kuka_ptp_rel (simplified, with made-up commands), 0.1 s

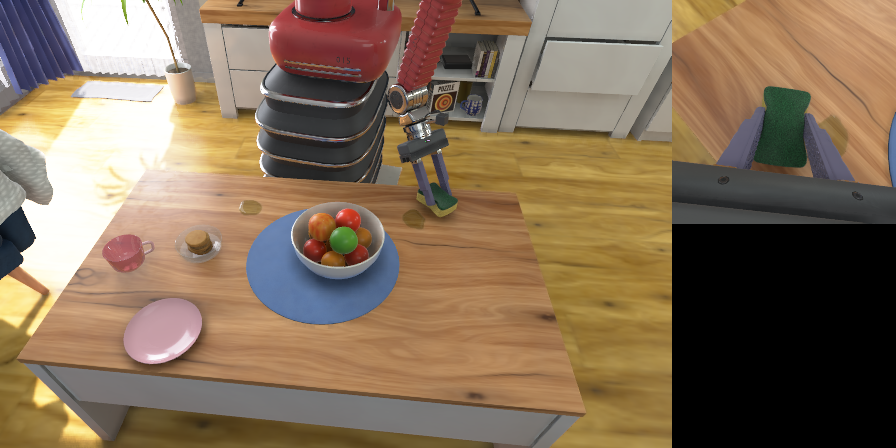R joints -56 70 124 4 -50 2, 311 399 49, 38 46 -81, 77 -64 0, 50. Camera 1217 360 785, -69 -19 -70, -26 96 0

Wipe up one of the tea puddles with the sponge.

PTP_REL {A1 1.10, A2 1.21, A3 -0.94, A4 -0.85, A5 -0.28, A6 -0.33}
GRIP(48.1)
